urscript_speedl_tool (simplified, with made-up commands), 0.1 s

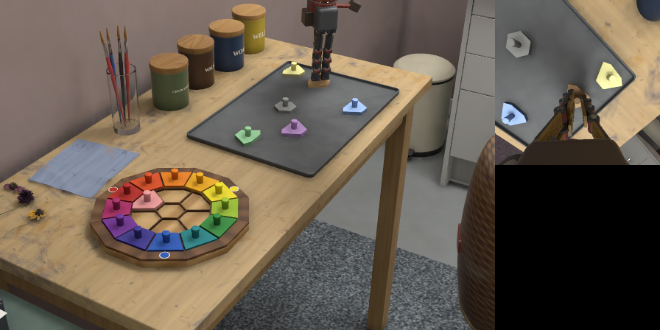R 174 833 1769, -1 100 1, -23 -1 97, 12. Base. Camera 1721, 0 53 85, 100 0 0

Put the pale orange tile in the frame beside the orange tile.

speedl(in_tool([0.008, 0.005, -0.038, 0.00, 0.00, 0.00]), a=5)
rq_move(255)
set_base([0.000, 0.000, 0.00])
